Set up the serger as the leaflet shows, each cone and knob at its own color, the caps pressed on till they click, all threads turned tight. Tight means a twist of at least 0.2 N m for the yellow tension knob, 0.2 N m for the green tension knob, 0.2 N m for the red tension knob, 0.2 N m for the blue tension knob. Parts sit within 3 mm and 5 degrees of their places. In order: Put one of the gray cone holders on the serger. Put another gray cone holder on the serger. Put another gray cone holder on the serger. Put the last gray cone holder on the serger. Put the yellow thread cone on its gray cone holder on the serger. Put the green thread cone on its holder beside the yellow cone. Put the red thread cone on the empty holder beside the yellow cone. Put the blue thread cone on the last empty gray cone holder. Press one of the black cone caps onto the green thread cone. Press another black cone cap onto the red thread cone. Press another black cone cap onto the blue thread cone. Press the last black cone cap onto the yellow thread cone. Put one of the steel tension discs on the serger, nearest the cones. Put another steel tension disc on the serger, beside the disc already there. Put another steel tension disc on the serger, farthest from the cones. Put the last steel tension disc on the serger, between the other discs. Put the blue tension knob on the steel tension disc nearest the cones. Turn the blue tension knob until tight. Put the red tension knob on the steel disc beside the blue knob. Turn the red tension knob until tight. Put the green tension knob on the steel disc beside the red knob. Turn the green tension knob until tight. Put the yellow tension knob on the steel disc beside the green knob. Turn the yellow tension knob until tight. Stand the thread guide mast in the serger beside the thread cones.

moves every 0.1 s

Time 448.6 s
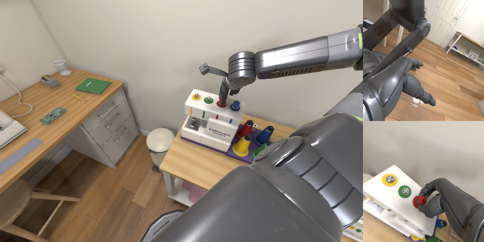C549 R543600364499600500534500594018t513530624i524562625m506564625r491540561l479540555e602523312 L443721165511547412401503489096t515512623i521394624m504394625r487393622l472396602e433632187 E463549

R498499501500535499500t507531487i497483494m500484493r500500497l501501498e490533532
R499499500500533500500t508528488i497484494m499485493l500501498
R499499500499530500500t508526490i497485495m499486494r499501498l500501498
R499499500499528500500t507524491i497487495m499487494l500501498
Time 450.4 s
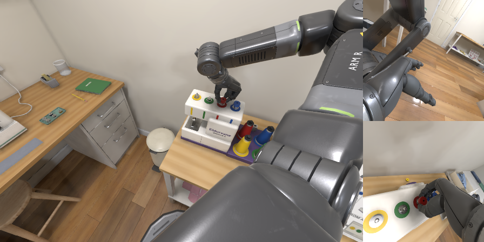C549 R543600365500600500594500535018t514530624i523561625m506564625r490543556l478542551e586523329 L444721164511547412401503489096t515512623i521394624m504394625r487393622l472396602e433632186 E463549

R499499498499510500500t510526490m500486494
R499499498500523500500
R499499499500525500500
R498499498499516500500t509527489m499485493
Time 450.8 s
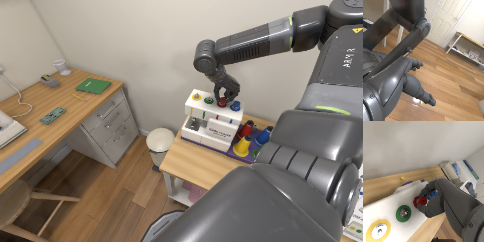C549 R543600365500600501599500513018t514530624i523562625m507565625r490543556l478542551e582522331 L444721164511547412401503489096t515512623i521394624m504394625r487393622l472396602e433632186 E463549

hold
Rt503525490i498486495m499483493
Rt497522491i498485494m499482492
Rt496523490m499481491
hold
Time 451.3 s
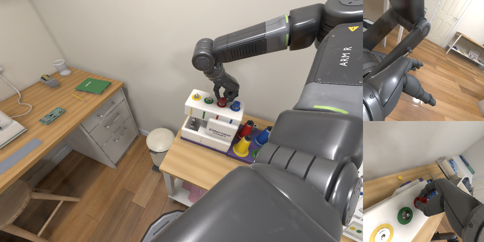C549 R543600365500600500600500508012t523535622i523559625m505564625r490543556l478542551e580521331 L443721164511547412401503489096t515512623i521394624m504394625r487393622l472396602e433632186 E463549

Rt495522491i498487495m500482492
Rt494521491m501483492
hold
Rt493519492i498489495
R498498496500503500500t492518493i498490496m499484493
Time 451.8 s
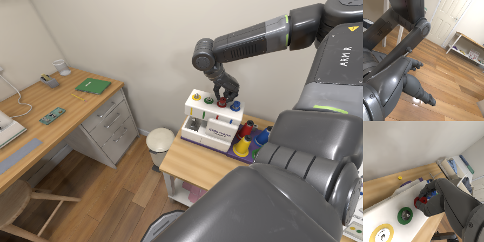C549 R543600365500600500600500508013t523534623i524559624m507565625r490543556l478542551e580521331 L443721164511547412401503489096t515512623i521394624m504394625r487393622l472396602e433632186 E463549

R498499496500515500500t491517493i497491496m499485493e488489502
R498499496499525500500t490517493e481483503
R498498496499521500500e485487502
Rt494522491i498490496m499482492e495495500
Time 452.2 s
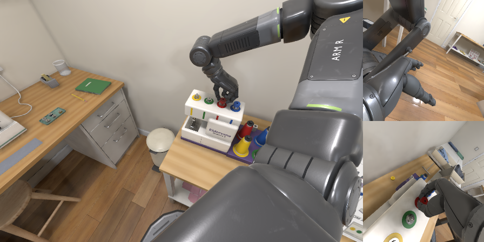C549 R543600365501600501599499483014t517533623i523558624m507567625r490543556l478542551e575517332 L443721164511547412401503489096t515512623i521394624m504394625r487393622l472396602e433632186 E463549

Rt497526489i498489496m498479490
Rt498528487i498488495m498477489
R498499494499500501500t498530487i498486495m499476489
Rt498529487i498487495
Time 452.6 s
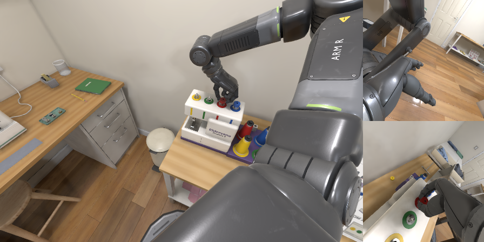C549 R543600365501600501598499482013t517533623i524557624m509566625r490543556l478542551e574517332 L443721164511547412401503489096t515512623i521394624m504394625r487393622l472396602e432632186 E463549

Rt497529487i498488496
Rt496526489i498490496m495481492
R498499495t495523491i498492497m494483493
Rt494519493i498494498m495484494
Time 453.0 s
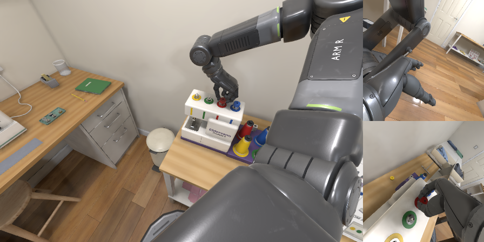C549 R543600365500600501598500482014t517533623i524557624m508567625r490543556l478542551e574517332 L443721164511547412401503489096t515512623i521394624m504394625r487393622l472396602e433632186 E463549

Rt494515495i498496499m498485495
Rt497507498i499498499m500493498
R498499494499501501500t501500500i500499500m501500500
Rt501500500i501500500m500501500
R498499495499499500500t500499499i500501499m500501499
R499500496499499500500t499498499i499501499m500501499
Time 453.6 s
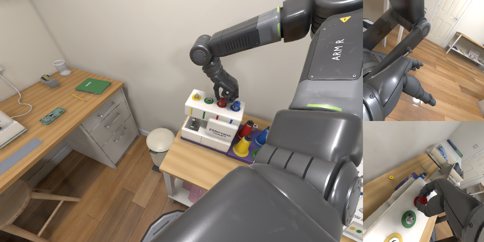C549 R543600365500600500598500481019t519531624i526561625m508569626r490543556l478542551e575517332 L443721164511547412401503489096t515512623i521394624m504394625r487393622l472396602e433632187 E463549

R499500497500500500500t498497499i499501499m500502499
R500493498t497490501i499510500m499508500r500498503l500499501e500494496
R500483499500499501500t496489501i499512500m499506500r500498506l500498505e499484491
R511479506t498492501i498511500m498503500r500498506l500499504e500478486
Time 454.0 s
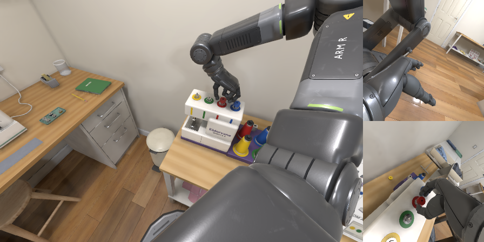C549 R543597364500600500598500481036t516522624i525571625m508575625r490541559l478540552e574514331 L444721164511547412401503489096t515512623i521394624m504394625r487393622l472396602e433632187 E463549

R529483516t499498500i499503500m499498500r500500503l501499506e509484485
R545495525t500501500m499498500r500500502
R551507528r500500502l501499504
R553517528i500499500r500500502l500500502
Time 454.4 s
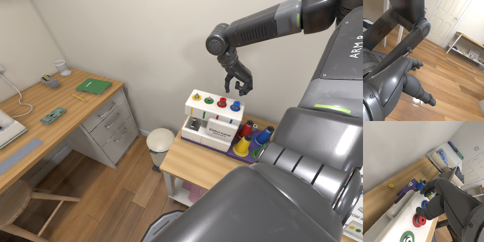C549 R558595373499600500598501482039t515520624i524574625m506574625r490540563l479539558e581513327 L444721165511547412401503489096t515512623i521394624m504394625r487393622l472396602e433632188 E463549

R552520527500499499500r500500502l500500501
R552522523r500500502
R551523517
R552525509500502499500
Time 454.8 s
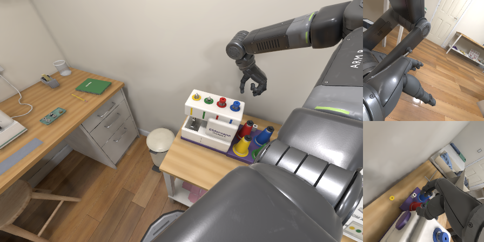C549 R578603381499600500598501482038t515520624i524573625m506574625r490540566l479539559e589521325 L444721164511547412401503489096t515512623i521394624m504394625r487393622l472396602e433632187 E463549

R554526501500505499500e518516492
R552527490501508499500e516510489
R549526480501510499500e514504488
R544524470500512499500e512499487
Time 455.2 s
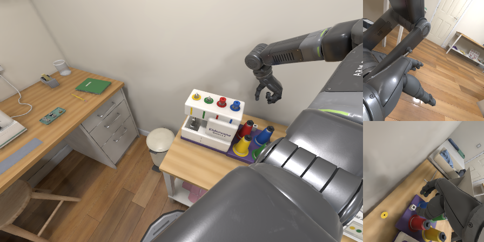C549 R599614378499600500596501473038t515520624i524573625m506574625r490540566l479539559e596525321 L443721164511547412401502489096t515512623i521394624m504394625r487393622l472396602e433632186 E463549

R540522463500514499500e508493488
R536523458500514499500
R534524456500514499500
R531527456500514500500
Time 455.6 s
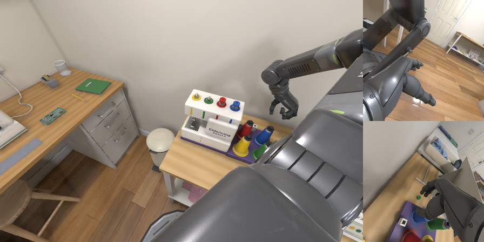C549 R614624363500600500590500456038t515520624i524573625m506574625r490540566l479539559e598523317 L443721164511547412401503489096t515512623i521394624m504394625r487393622l472396602e433632187 E463549

R529531457499515500500
R526537463499513500500
R522544469499512499500
R515543478500509499500
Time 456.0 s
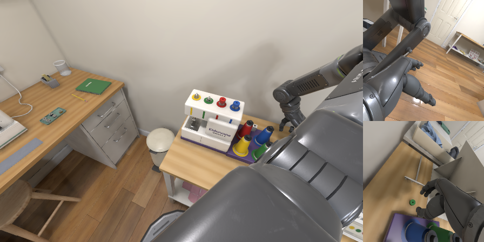C549 R625638348500600500580500440038t515520624i524573625m506574625r490540566l479539559e601528317 L443721165511547412401503489096t515512623i521394624m504394625r487393622l472396602e432632188 E463549

R507534488500506500500
R501519496500503500500
R499507499
hold
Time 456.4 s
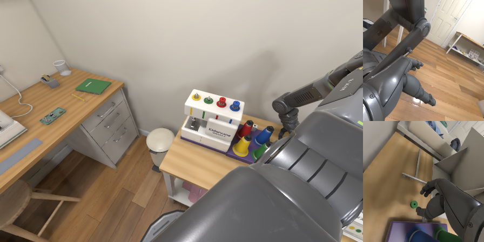C549 R627648344500600500577500436038t515520624i524573625m506574625r490540566l479539559e602535318 L443721164511547412401503489096t515512623i521394624m504394625r487393622l472396602e432632187 E463549

hold
hold
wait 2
R497499502 B500500499
R495499504 B500500496
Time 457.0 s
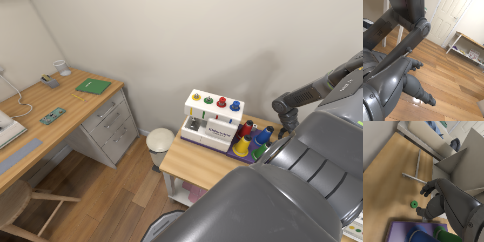C549 R627648345500600500577500436038t515520624i524573625m506574625r490540566l479539559e602535318 L443721165511547412401503489096t515512623i521394624m504394625r487393622l472396602e432632187 E463549

R492499508500498500500 B500500492
R489499511500497500500 B500500489
R486499514500497500500 B500500485
R484499516500497500500 B500500482
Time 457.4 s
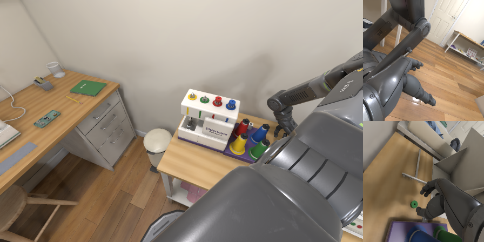C549 R623648349500600500579500438038t515520624i524573625m506574625r490540566l479539559e602537319 L443721164511547412401503489096t515512623i521394624m504394625r487393622l472396602e433632187 E463549

R482499518500496500500 B500500480
R480499519500495500500 B500500479
R478499519500495500500 B500500478
R478499519500495499500 B500500478
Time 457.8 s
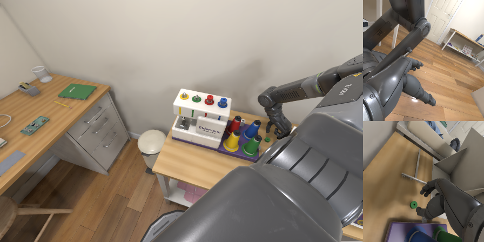C549 R616648357500600499583500444038t515520624i524573625m506574625r490540566l479539559e602542320 L443721164511547412401503489096t515512623i521394624m504394625r487393622l472396602e433632187 E463549

R479499518501496499500 B500500479
R480499517501496500500 B500500480
R482499516500496500500 B500500482
R484499513500496500500 B500500484
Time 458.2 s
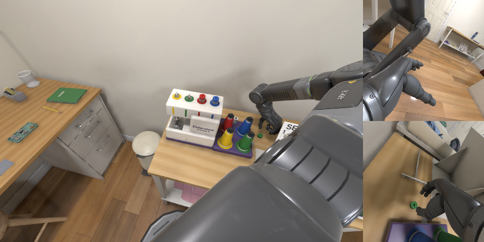C549 R608648363500600500586500448038t515520624i524573625m506574625r490540566l479539559e603549320 L443721164511547412401503489096t515512623i521394624m504394625r487393622l472396602e433632187 E463549

R487499510 B500500488
R491499507 B500500492
R494499504500499500500 B500500496
hold
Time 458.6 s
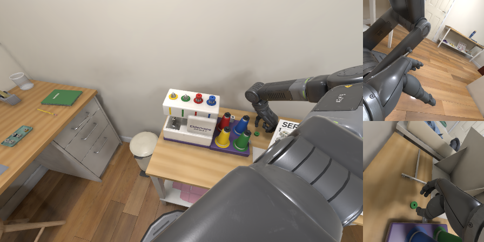C549 R606648365500600500587500450038t515520624i524573625m506574625r490540566l479539559e603553320 L443721164511547412401503489096t515512623i521394624m504394625r487393622l472396602e433632187 E463549

R498499500
hold
hold
R498501501498497501500
R498505501496494502500
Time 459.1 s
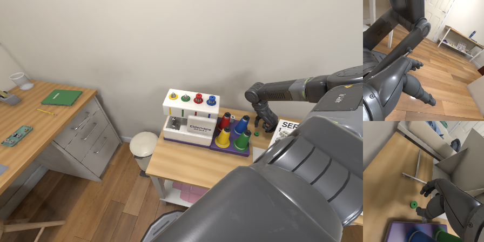C549 R605649366499600498588500452038t515520624i524573625m506574625r490540566l479539559e603553320 L443721164511547412401503489096t515512623i521394624m504394625r487393622l472396602e433632187 E463549

R497509502493490503500
R496511503491488504500
R496513503492490503500
R497513501
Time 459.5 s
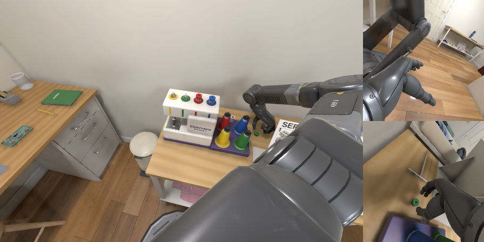C549 R604654366495599488593500464038t515520624i524573625m506574625r490540566l479539559e602559320 L443721164511547412401503489096t515512623i521394624m504394625r487393622l472396602e432632187 E463549

R498509500498498500500
R499503500
hold
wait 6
R499498500
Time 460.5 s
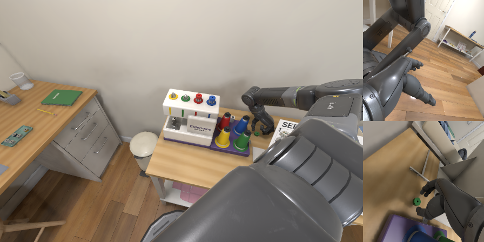C549 R604655366496599487594499465038t515520624i524573625m506574625r490540566l479539559e602562320 L443721164511547412401503489096t515512623i521394624m504394625r487393622l472396602e432632187 E463549

hold
hold
R499499500
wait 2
R499509501
R499517501500500501500
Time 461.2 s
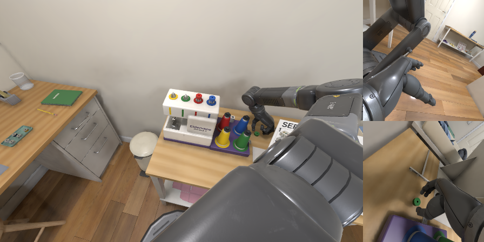C549 R605656366496599487594499465038t515520624i524573625m506574625r490540566l479539559e602563321 L443721164511547412401503489096t515512623i521394624m504394625r487393622l472396602e433632187 E463549

R498519500
R499511500
R499505500
hold
